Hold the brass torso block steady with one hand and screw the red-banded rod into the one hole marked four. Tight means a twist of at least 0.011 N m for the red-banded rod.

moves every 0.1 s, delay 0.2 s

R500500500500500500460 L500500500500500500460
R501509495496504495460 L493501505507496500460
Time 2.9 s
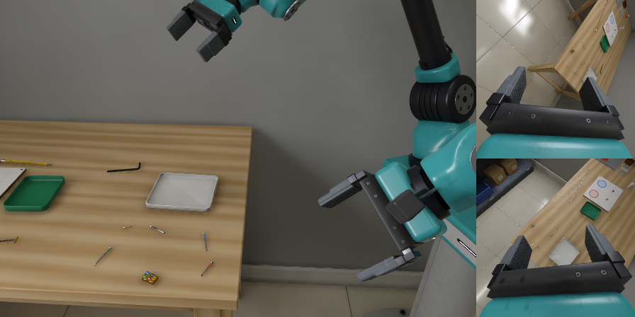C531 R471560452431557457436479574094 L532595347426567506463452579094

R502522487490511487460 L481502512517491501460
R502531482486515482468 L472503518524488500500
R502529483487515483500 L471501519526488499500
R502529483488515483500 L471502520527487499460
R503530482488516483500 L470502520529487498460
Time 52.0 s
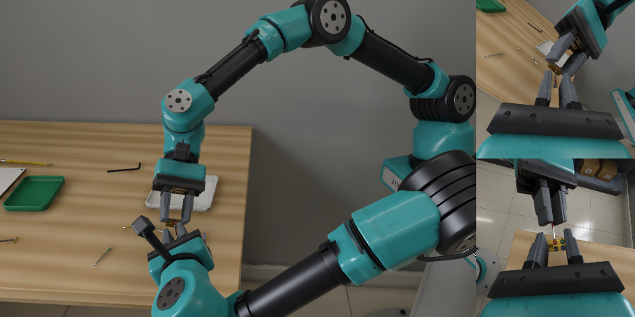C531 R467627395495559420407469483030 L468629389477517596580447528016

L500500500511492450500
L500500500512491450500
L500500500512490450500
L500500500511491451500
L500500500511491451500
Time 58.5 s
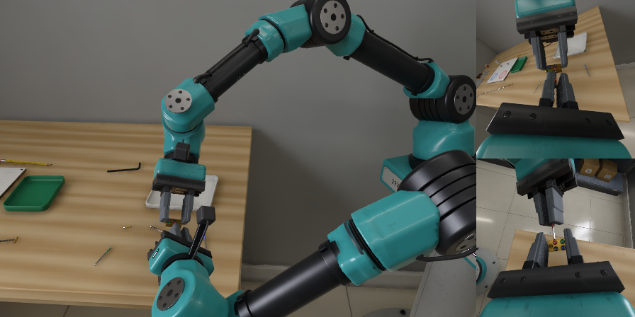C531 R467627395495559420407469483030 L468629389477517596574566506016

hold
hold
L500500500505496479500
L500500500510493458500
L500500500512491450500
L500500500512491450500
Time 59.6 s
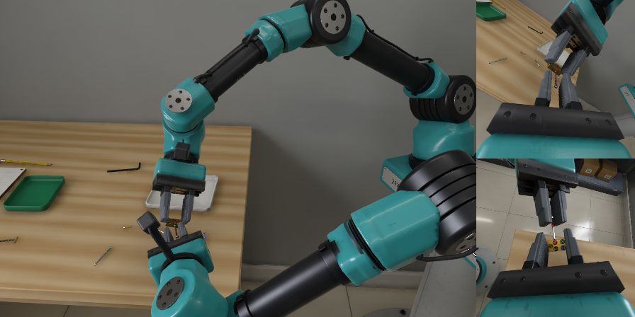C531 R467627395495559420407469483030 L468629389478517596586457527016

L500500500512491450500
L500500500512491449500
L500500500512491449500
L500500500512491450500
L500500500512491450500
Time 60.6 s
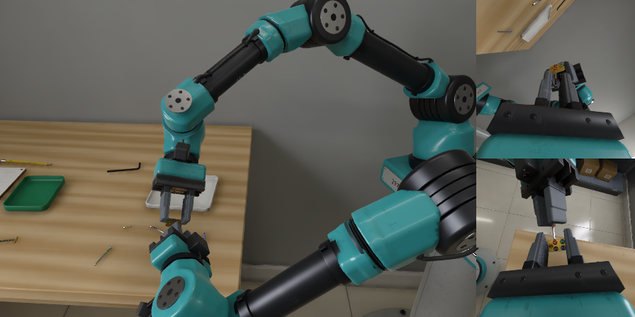C531 R467627395495559420407469483030 L468629389477517596425434494016

L500500500512491451500
L500500500512491450500
L500500500512492450500
L500500500512492450500
L500500500512491450500
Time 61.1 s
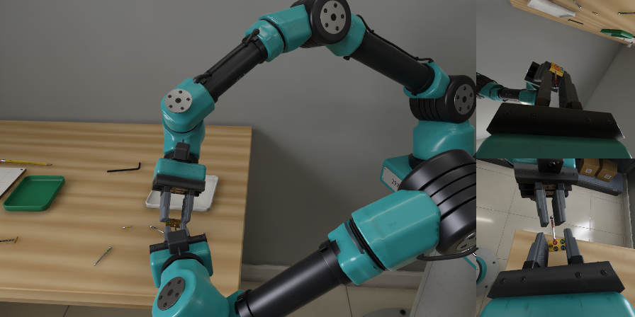C531 R467627395495559420407469483030 L468629389477517596407524474016

L500500500511491450500
L500500500512491449500
L500500500512491450500
L500500500512491451500
L500500500512491450500
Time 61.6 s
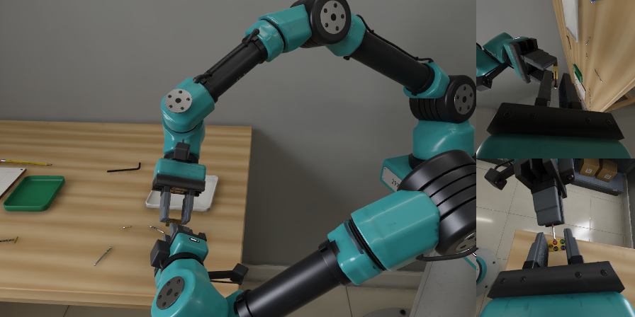C531 R467627395495559420407469483030 L468629390478517596471593477016

L500500500511492454500
L500500500507495471500
hold
L500500500500500498500
hold
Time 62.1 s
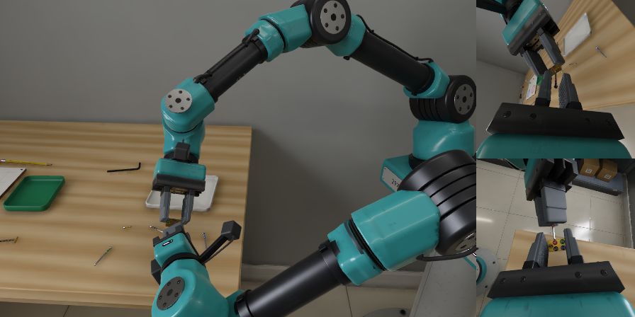C531 R467627395495559420407469483030 L468629389478517596543590495016

hold
L500500500500500501493
hold
L500500500500500500493
L500500500500500500497
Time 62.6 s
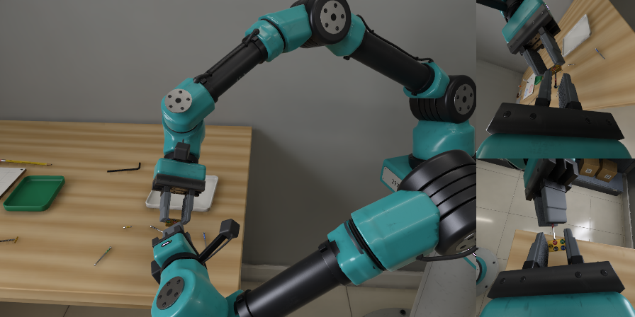C531 R467627395495559420407469483030 L468629389478517596543590494008

hold
L500500500500500500497
hold
hold
L500500500499500503500
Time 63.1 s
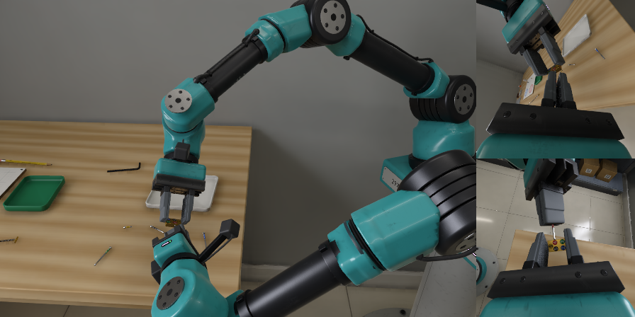C531 R467627395495559420407469483030 L468629389478517596543590494004

L500500500495504521500
L500500500491507540500
L500500500489509548500
L500500500488509550500
L500500500488509549500
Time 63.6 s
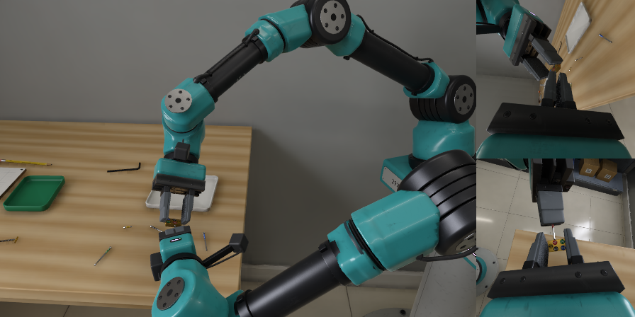C531 R467627395495559420407469483030 L468629389478517596494598482004

L500500500488509549500
L500500500488509550500
L500500500488509551500
L500500500488509550500
L500500500489509550500
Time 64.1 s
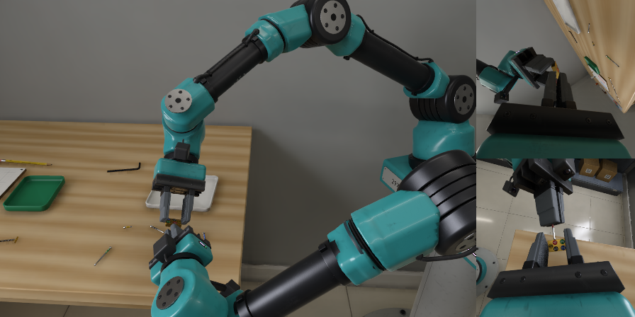C531 R467627395495559420407469483030 L468629390478517596416547472004

L500500500489509551500
L500500500488509550500
L500500500488509550500
L500500500488509550500
L500500500488509550500
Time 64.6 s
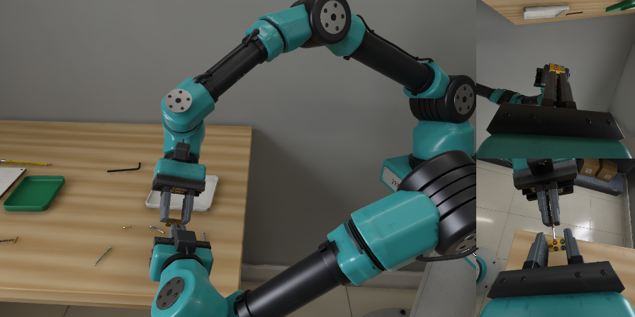C531 R467627395495559420407469483030 L468629390478517596412455488004

L500500500489509550500
L500500500489509551500
L500500500488508550500
L500500500488509550500
L500500500488509550500
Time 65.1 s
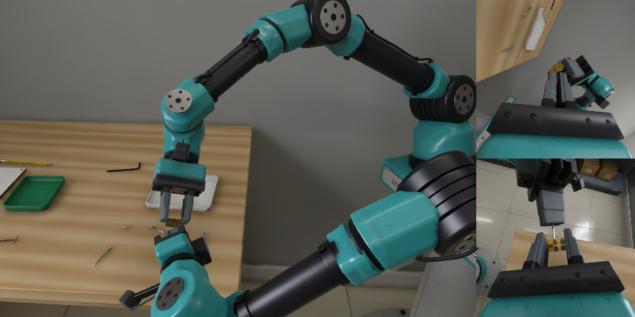C531 R467627395495559420407469483030 L468629390478517596486402514004

L500500500489509550500
L500500500488509551500
L500500500488509549500
L500500500488509550500
L500500500489509550500
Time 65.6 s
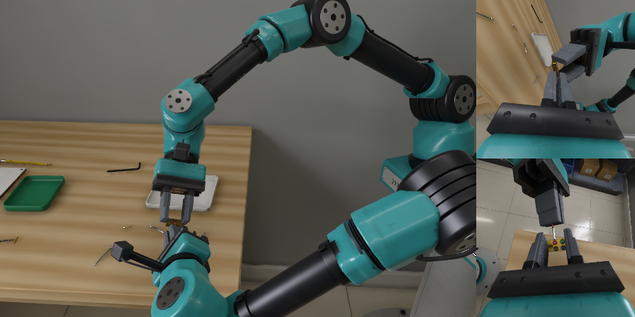C531 R467627395495559420407469483030 L468629390478517596572437528004

L500500500489509550500
L500500500488509550500
L500500500488509550500
L500500500488509550500
L500500500489508547512
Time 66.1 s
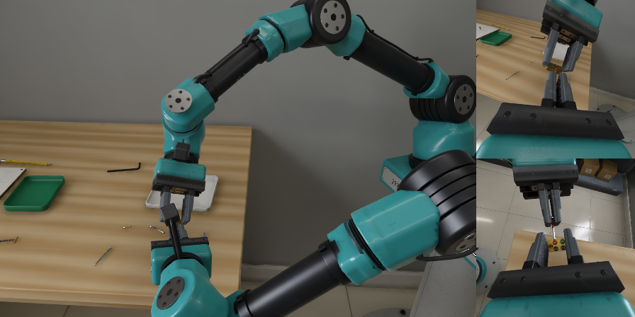C531 R467627395495559420407469483030 L468629390478517596595528517004

L500500500493505530500
hold
hold
hold
hold
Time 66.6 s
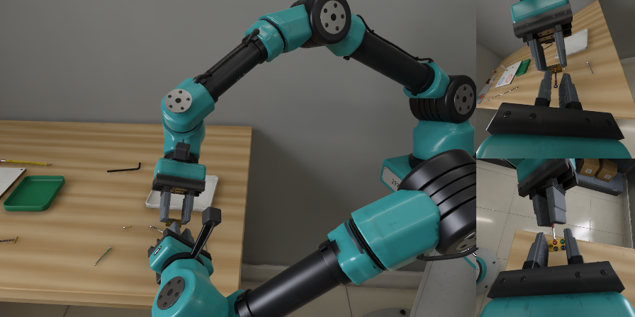C531 R467627395495559420407469483030 L468629390477517596574567506016

L500500500505497479500
L500500500510493458500
L500500500512491450500
L500500500512491450500
L500500500511491451500
L500500500511491450500
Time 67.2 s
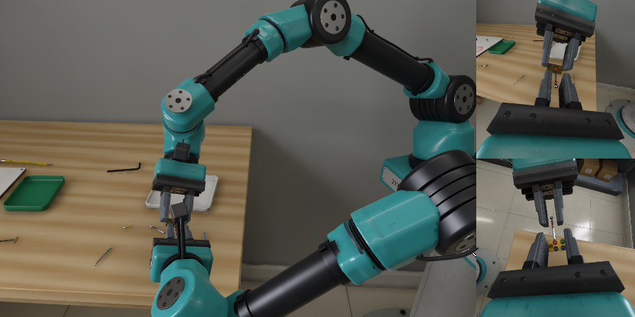C531 R467627395495559420407469483030 L468629390478517596597504522016

L500500500512491449500
L500500500512491450500
L500500500512491449500
L500500500512491450500
L500500500512491450500
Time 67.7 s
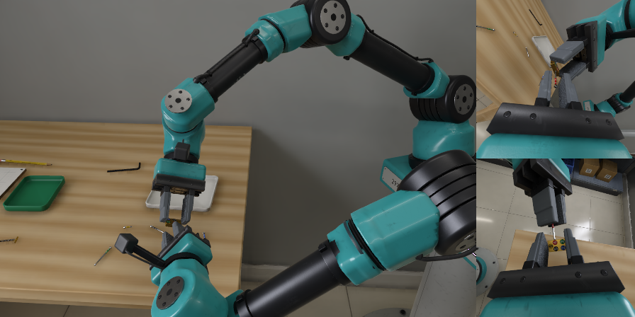C531 R467627395495559420407469483030 L468629390478517596554420527016

L500500500512491450500
L500500500511491450500
L500500500511491450500
L500500500512491451500
L500500500512491450500
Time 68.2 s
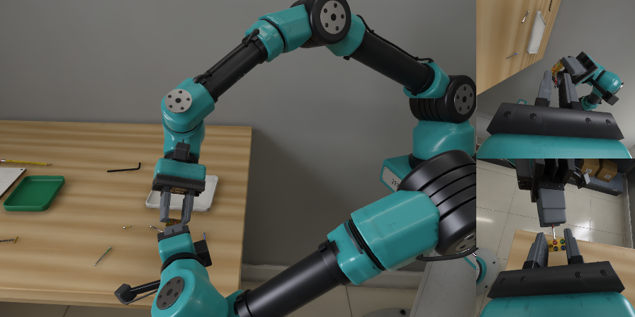C531 R467627395495559420407469483030 L468629390478517596463407508016

L500500500512491450500
L500500500512491450500
L500500500512491450500
L500500500512491450500
L500500500512491449500
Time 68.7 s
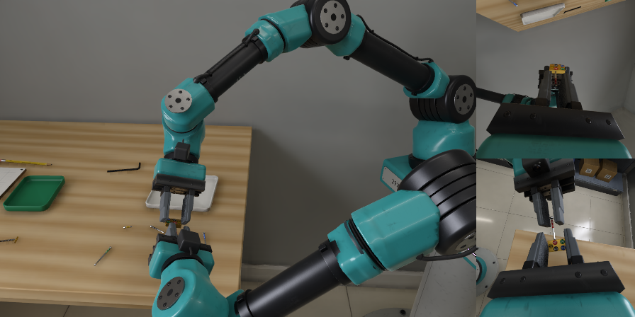C531 R467627395495559420407469483030 L468629390477517596405476482016

L500500500511492451500
L500500500512492450500
L500500500512491450500
L500500500512491450500
L500500500512491450500
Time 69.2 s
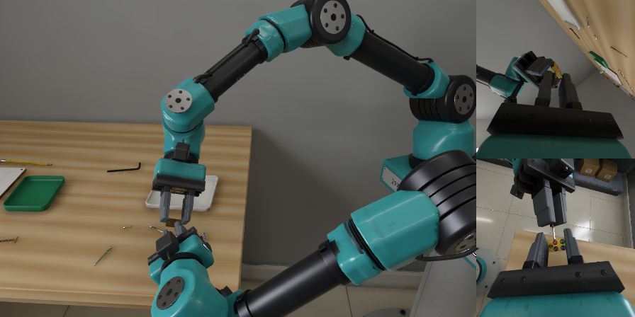C531 R467627395495559420407469483030 L468629390478517596431567472016

L500500500512491449500
L500500500512491450500
L500500500512491450500
L500500500511492454500
L500500500507495471500
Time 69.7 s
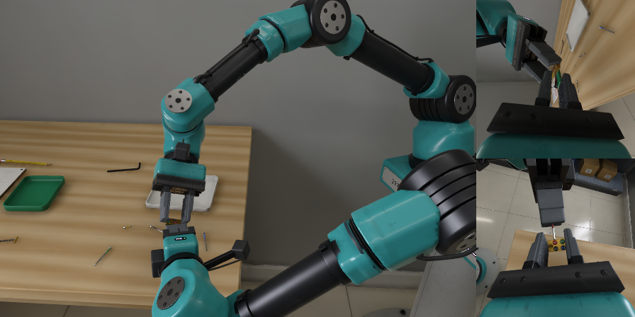C531 R467627395495559420407469483030 L468629390477517596518597487016

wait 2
L500500500500500500500
hold
L500500500500500500493
hold
L500500500500500500493
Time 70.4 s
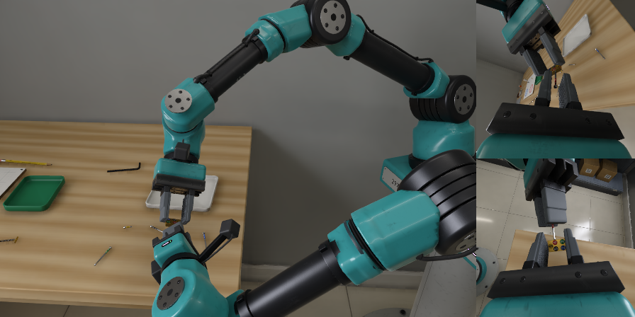C531 R467627395495559420407469483030 L468629390478517596543590495016

L500500500500500500497
hold
L500500500500500500497
hold
hold
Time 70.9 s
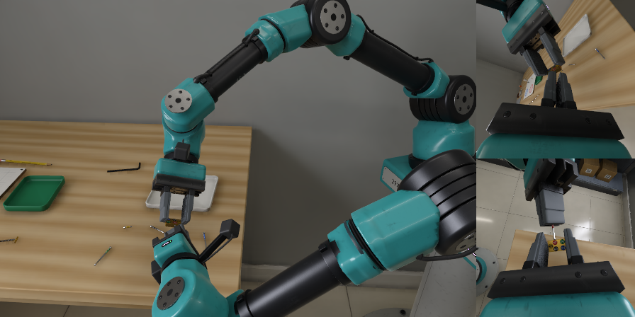C531 R467627395495559420407469483030 L468629390478517596543590495004

L500500500499501504500
L500500500495504521500
L500500500491507539500
L500500500489508548500
L500500500488509550500
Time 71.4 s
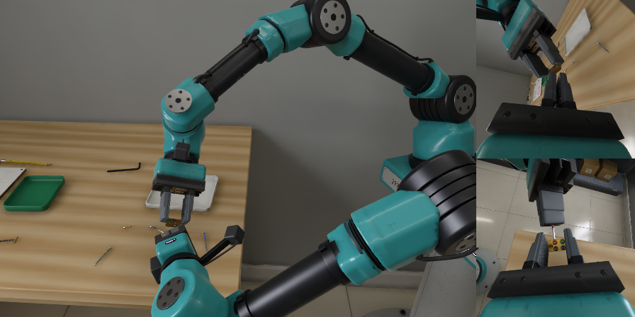C531 R467627395495559420407469483030 L468629390478517596514598486004

L500500500488509550500
L500500500488509551500
L500500500488509549500
L500500500488509549500
L500500500488509550500
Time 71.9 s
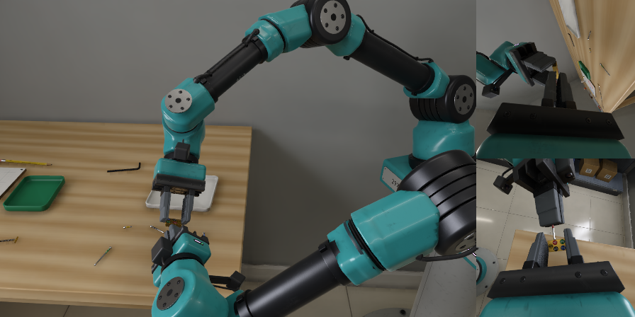C531 R467627395495559420407469483030 L468629390478517596427563472004

L500500500488509550500
L500500500488509550500
L500500500488509551500
L500500500489509550500
L500500500488509550500
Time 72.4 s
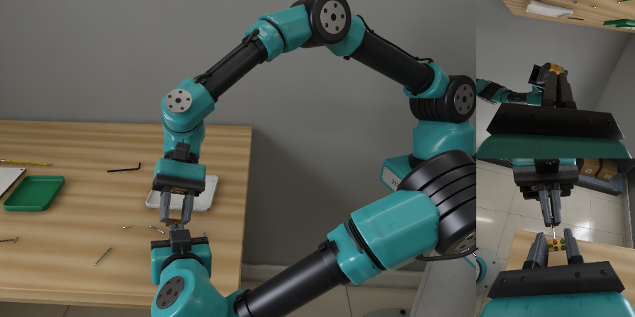C531 R467627395495559420407469483030 L468629390478517596405473483004

L500500500488509551500
L500500500488509550500
L500500500489509550500
L500500500489509549500
L500500500488509550500
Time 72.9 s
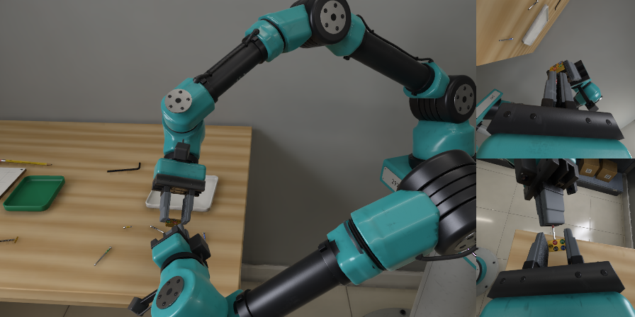C531 R467627395495559420407469483030 L468629390478517596467406509004

L500500500488509550500
L500500500488509550500
L500500500489509550500
L500500500489509550500
L500500500488509550500
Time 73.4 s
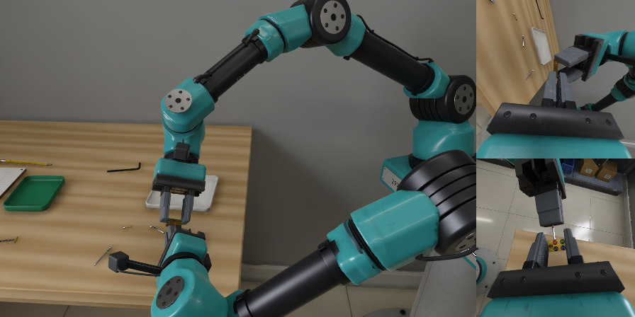C531 R467627395495559420407469483030 L468629390478517596558423527004

L500500500488509550500
L500500500488509551500
L500500500489509550500
L500500500489509549500
L500500500488509551500
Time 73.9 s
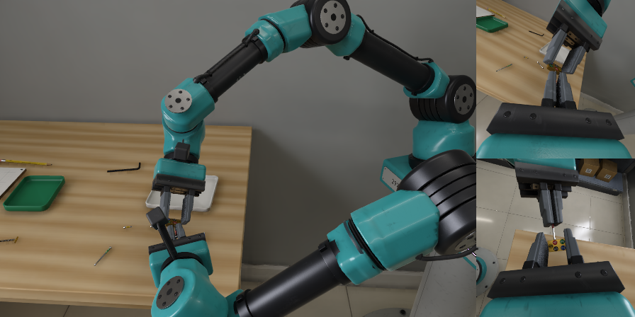C531 R467627395495559420407469483030 L468629390478517596597507521004

L500500500489508547512
L500500500493505528500
L500500500497502510500
hold
hold
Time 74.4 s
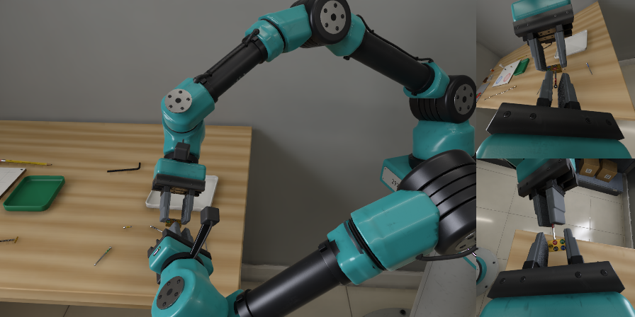C531 R467627395495559420407469483030 L468629390478517596574567505016

hold
L500500500505496479500
L500500500510493459500
L500500500512491451500
L500500500512491451500
L500500500512491450500
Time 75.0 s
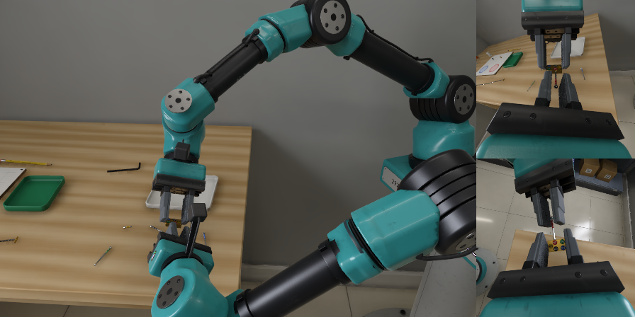C531 R467627395495559420407469483030 L468629390478517596593532516016

L500501500512491450500
L500500500511491450500
L500500500511491450500
L500500500512491450500
L500500500512491451500
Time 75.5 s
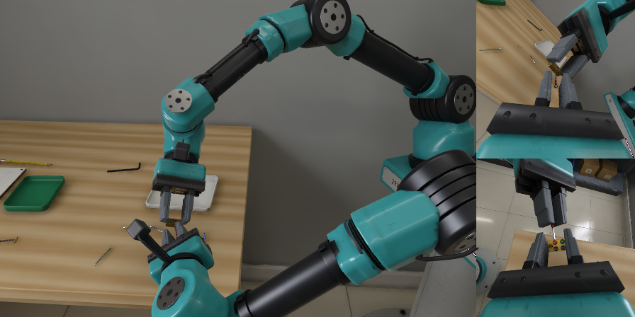C531 R467627395495559420407469483030 L468629390478517596575440528016

L500500500512491451500
L500500500512491450500
L500500500511491450500
L500500500511491450500
L500500500512491450500
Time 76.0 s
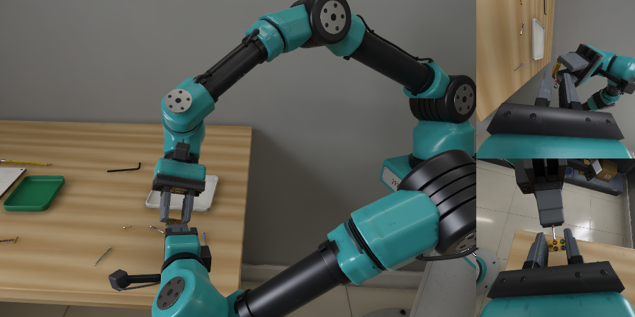C531 R467627395495559420407469483030 L468629390478517596491402515016

L500500500512491450500
L500500500512491450500
L500500500512491450500
L500500500512491450500
L500500500512491450500
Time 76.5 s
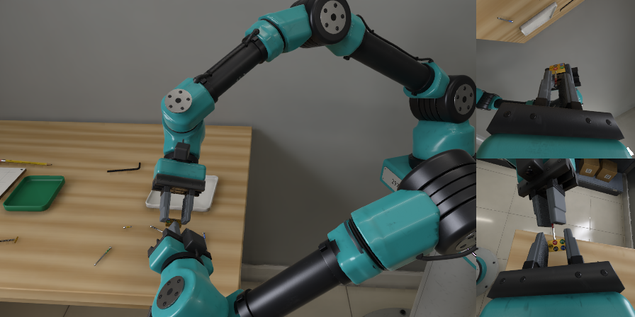C531 R467627395495559420407469483030 L468629390477517596414449489016

L500500500512491450500
L500500500512491450500
L500500500512492450500
L500500500512492450500
L500500500511491451500
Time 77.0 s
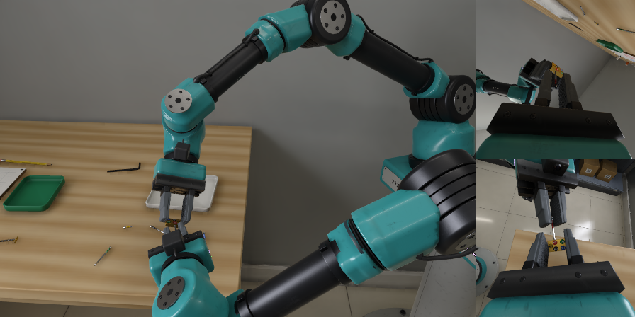C531 R467627395495559420407469483030 L468629390477517596414543472016

L500499500511491451500
L500500500512491449500
L500501500512491449500
L500500500512491450500
L500500500511492454500
